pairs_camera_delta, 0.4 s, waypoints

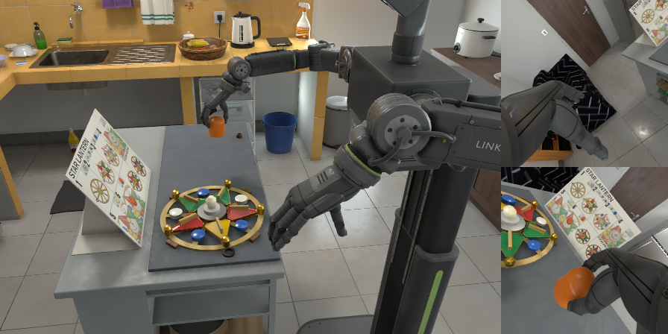R -119 -154 1457, 1 85 53, -91 23 -35, 50, tips 12 7 105, 20 69 105, 5 70 105, -9 35 47, -18 35 43. L 85 96 615, 1 85 52, 99 -6 8, 81, tips 13 10 103, 18 -89 104, 3 -90 105, -11 -90 102, -24 -88 86. Base. Camera 830, 0 -85 -52

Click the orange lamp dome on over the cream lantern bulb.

R: position x=-19 y=+85 z=-147 rotation rx=-0.4 ry=-0.4 rz=+0.4 grip=-15 thumb thumb_x=+2 thumb_y=+28 thumb_z=-5 index index_x=-1 index_y=-14 index_z=-2 middle middle_x=+0 middle_y=-14 middle_z=-3 ring ring_x=+0 ring_y=+0 ring_z=+0 little little_x=+0 little_y=+0 little_z=+0 | L: position x=+0 y=+0 z=+0 rotation rx=+0.1 ry=+0.0 rz=+0.0 thumb thumb_x=+0 thumb_y=+0 thumb_z=+0 | base forward=+0 left=+0 turn_left=+0.0
